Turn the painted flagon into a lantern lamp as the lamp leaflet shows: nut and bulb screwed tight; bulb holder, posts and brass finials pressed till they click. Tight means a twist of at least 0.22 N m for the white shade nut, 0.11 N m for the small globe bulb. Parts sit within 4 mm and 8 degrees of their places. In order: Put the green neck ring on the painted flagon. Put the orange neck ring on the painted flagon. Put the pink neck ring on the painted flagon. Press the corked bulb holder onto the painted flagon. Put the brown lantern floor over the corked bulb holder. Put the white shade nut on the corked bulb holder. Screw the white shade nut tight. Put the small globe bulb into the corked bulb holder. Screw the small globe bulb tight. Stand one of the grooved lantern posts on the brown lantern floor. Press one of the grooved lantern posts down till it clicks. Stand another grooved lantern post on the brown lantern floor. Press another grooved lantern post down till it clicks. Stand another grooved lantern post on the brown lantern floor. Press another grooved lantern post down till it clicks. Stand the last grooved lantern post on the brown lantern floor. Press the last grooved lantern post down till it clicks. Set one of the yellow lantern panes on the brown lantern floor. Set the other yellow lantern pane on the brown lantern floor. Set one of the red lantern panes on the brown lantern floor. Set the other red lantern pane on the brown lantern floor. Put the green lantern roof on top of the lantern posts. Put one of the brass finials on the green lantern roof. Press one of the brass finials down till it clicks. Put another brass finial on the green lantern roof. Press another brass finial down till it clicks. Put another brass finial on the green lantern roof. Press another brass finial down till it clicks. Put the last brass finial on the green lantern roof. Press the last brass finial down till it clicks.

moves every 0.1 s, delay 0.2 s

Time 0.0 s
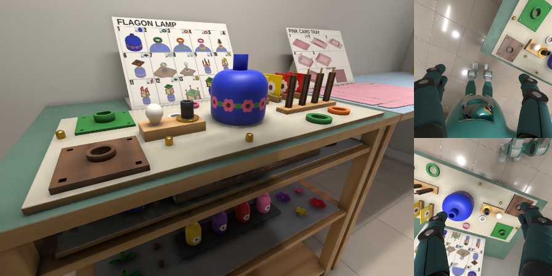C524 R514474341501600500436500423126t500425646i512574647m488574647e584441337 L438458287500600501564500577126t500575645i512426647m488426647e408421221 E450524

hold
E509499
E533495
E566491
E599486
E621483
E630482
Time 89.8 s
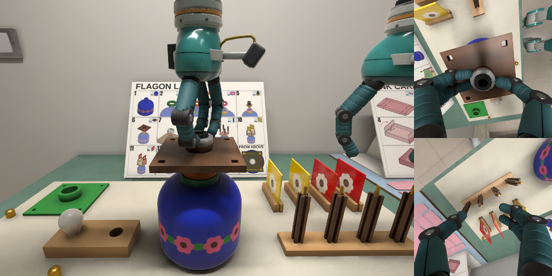C517 R564524317500600500411500546058t500462646i512536647m488537646e621461269 L498522323500600501471501404037t500528630i512475631m488473631e429467295 E500517

L499488500500496500500t500502500m500497500
L493485500500486500500
L486486499500475500500
L474492499500465500500t500499500
L463498499499459500500
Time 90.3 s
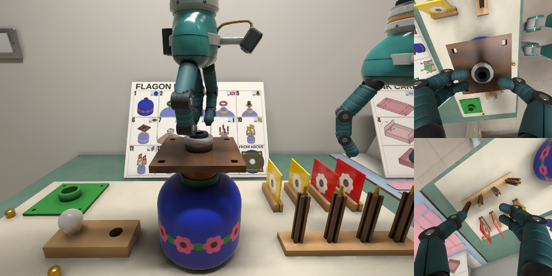C517 R564524317500600500411500546058t500462646i512536647m488537646e621461269 L496516323500600502486502401046t500532630i512470631m488469631e428464295 E500517

L456505498499455500500
L454510498499451500500
L454515498499449500500
L455518498499448501500
L457522498499448501500
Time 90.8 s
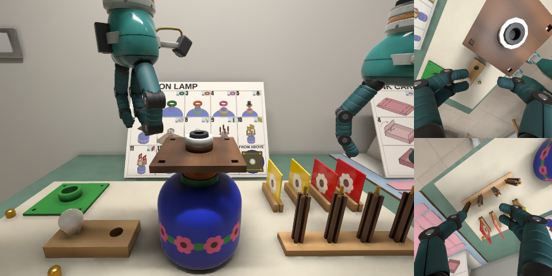C517 R564524317500600500411500546058t500462646i512536647m488537646e621461269 L475518322500600501563501422045t500532630i512470631m488469631e411464289 E500517

L459525499500449500500e470505481
L462529499500452500500
L466533498500455500500
L473536498500460500500
L480535499500466500500
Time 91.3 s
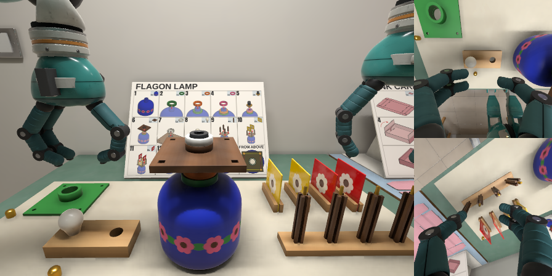C517 R564524317500600500411500546058t500462646i512536647m488537646e621461269 L453532321500600500600500505045t500532630i512470631m488469631e393467279 E500517

L489528500500478500500
L496520500500489500500
L499511499500496501500
hold
L500500500500500500500
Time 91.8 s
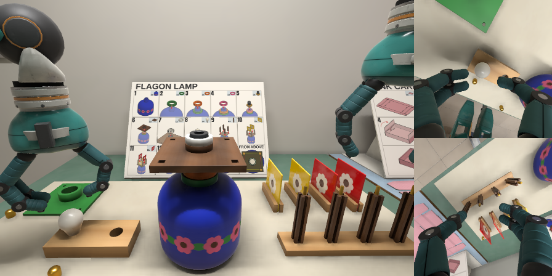C517 R564524317500600500411500546058t500462646i512536647m488537646e621461269 L445546320500600500588500547045t500532630i512470631m488469631e388474275 E500517

hold
hold
L501512499t500498500m500501500
L501523499t500496499i500502499m500503499
L500524499t500498500i500502500
L500516501501500500500t500497499i500503499
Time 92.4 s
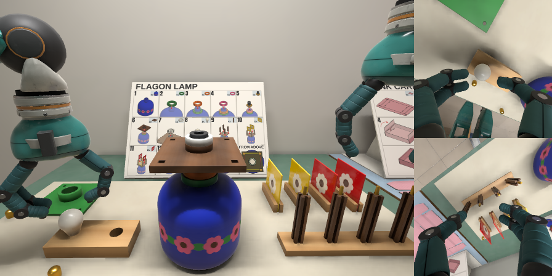C517 R564524317500600500411500546058t500462646i512536647m488537646e621461269 L446550320500600500588500547044t500531630i512470631m488469631e388476275 E500517

L500508500t500500501i500501500m500501500
hold
L500500500t500501500
hold
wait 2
L500499500t500495500i500505500m500505500
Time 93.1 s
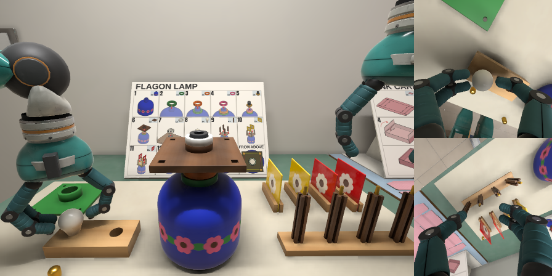C517 R564524317500600500411500546058t500462646i512536647m488537646e621461269 L445556320500600500588500547040t500529629i512472630m488472630e389480275 E500517

hold
L500500500m500505500
L500502500t500497500i500505500m500505500
Li500505500m500505500
Lt500498500m500505500
Lt500502500i500499500m500501500
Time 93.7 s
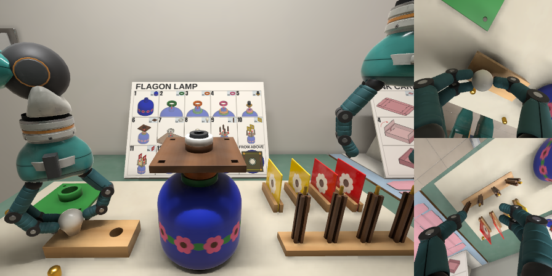C517 R564524317500600500411500546058t500462646i512536647m488537646e621461269 L445556320500600500588500547029t500524629i512478630m488478630e389480275 E500517

Lt500499499i500501499m500501499
Lt500497498i500502499m500502499
L500500500t500495497i500504498m500503498
L500494500t500497499i500503499m500503499
L500488500500498500500t500495499i500504499m500505499
L501483500500488500500
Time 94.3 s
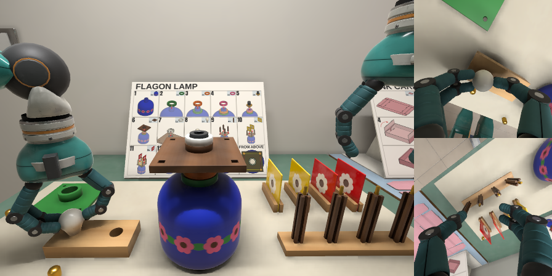C517 R564524317500600500411500546058t500462646i512536647m488537646e621461269 L445556320500600500588500547027t500523628i512480630m488480630e389480275 E500517

L501479500500477500500i500504499
L503470501500469500500t500495498i500505499m500505498e499484501
L507461502500463500500t500494498e502480503
L515456502499458500500m500506498e508480507
L522456503499455500500i500505498
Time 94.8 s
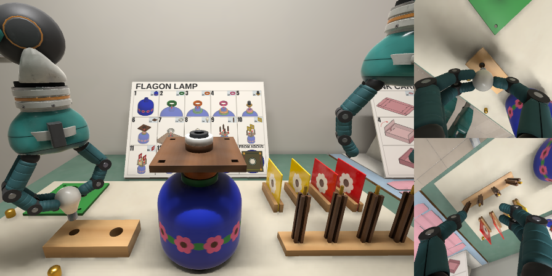C517 R564524317500600500411500546058t500462646i512536647m488537646e621461269 L447543320500600501565500576025t500523629i512481630m488480631e388475275 E500517

L529459504499452501500
L534462504500450501500
L539467505500449500500
L542470506500449500500
L544474505499450500500
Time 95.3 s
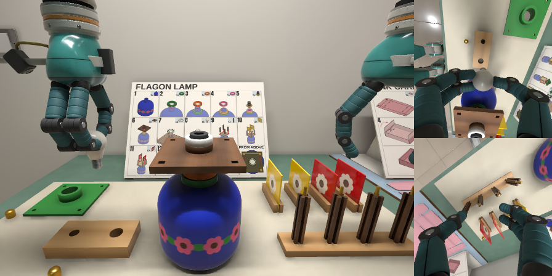C517 R564524317500600500411500546058t500462646i512536647m488537646e621461269 L461521322500600500483499598025t500523629i512481630m488481631e396466282 E500517

L546477506500451500500
L547482506500455501500
L546485506500458501500e543486513
L539491504500463500500
L532496503501469500500
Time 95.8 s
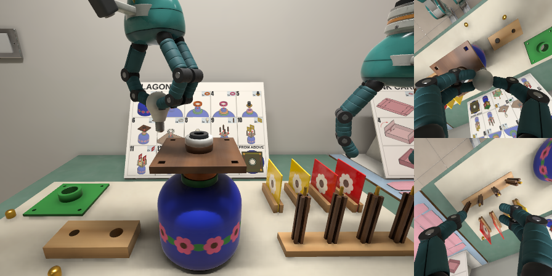C517 R564524317500600500411500546058t500462646i512536647m488537646e621461269 L486509325499600500413500548025t500523629i512481630m488481631e417459292 E500517

L520500503501480500500
L511503502500490499500
L504503501500497499500
hold
hold
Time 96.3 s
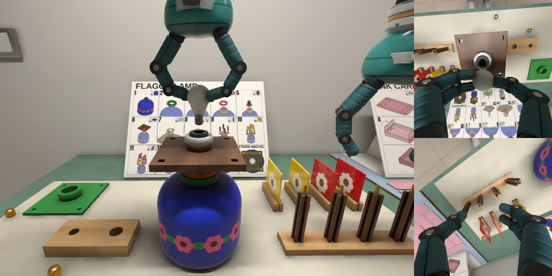C517 R564524317500600500411500546058t500462646i512536647m488537646e621461269 L498507327500600499400500510025t500523629i512481630m488481631e431456295 E500517

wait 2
L500500497
L499500493
L499500492
L499500493
L500501495
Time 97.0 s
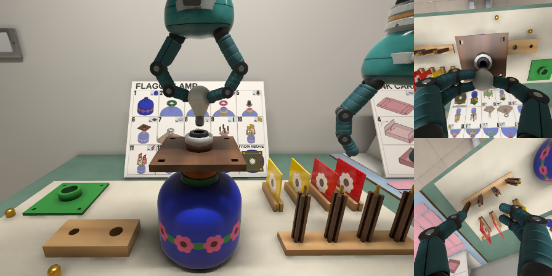C517 R564524317500600500411500546058t500462646i512536647m488537646e621461269 L498508325500600500401500510025t500523629i512481630m488481631e431456295 E500517

L500502497
L500505499
L500507500
L500509499
L500509499
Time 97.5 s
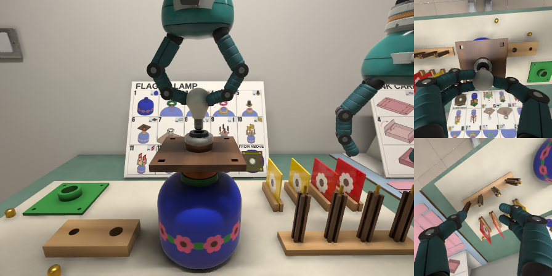C517 R564524317500600500411500546058t500462646i512536647m488537646e621461269 L498509323500600500401500510025t500523629i512481630m488481631e429456294 E500517

hold
hold
L500501500
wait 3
L500500500500522500500t500491496i500508497m500508496
L500500500500545500500t500489495i500509496m500510495
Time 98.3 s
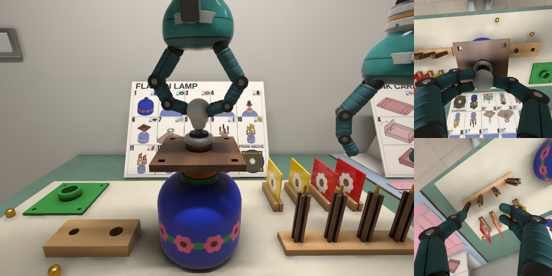C517 R564524317500600500411500546058t500462646i512536647m488537646e621461269 L498512323500600500401500510025t500523629i512481630m488481631e429458295 E500517

L500501500500553500500i500510496
L500501500500554500500
L500500500500555500500
L500500500500554500500
L500501500500554499500
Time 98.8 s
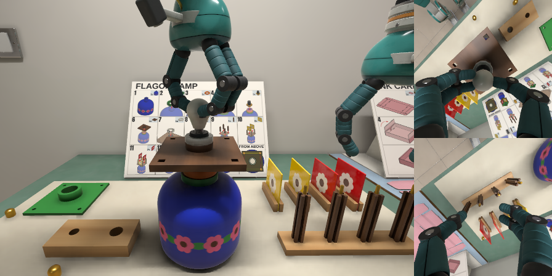C517 R564524317500600500411500546058t500462646i512536647m488537646e621461269 L498512323500600500432500574024t500522629i512481630m488481631e429459295 E500517

L500501500500555499500
L500500500500554500500
L500500500500554500500
L500500500500555500500
L500500500500555500500
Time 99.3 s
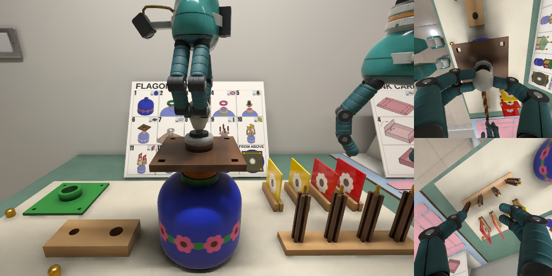C517 R564524317500600500411500546058t500462646i512536647m488537646e621461269 L498512323500600500527500596024t500522629i512481631m488481631e429461295 E500517

L500501500500554500500
L500501500500554499500
L500500500500554499500
L500500500500554500500
L500501500500554500500
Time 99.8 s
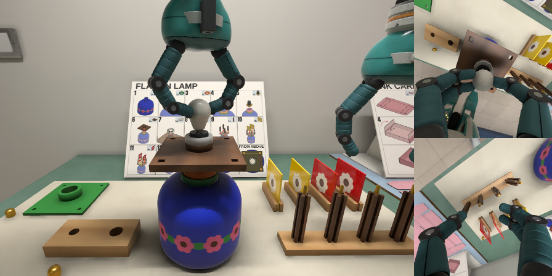C517 R564524317500600500411500546058t500462646i512536647m488537646e621461269 L498512323500600500596500528024t500522629i512481631m488481631e429463295 E500517

L500501500500554499500
L500500500500554499500
L500500500500555500500
L501501500500555500500
L500501500500554500500
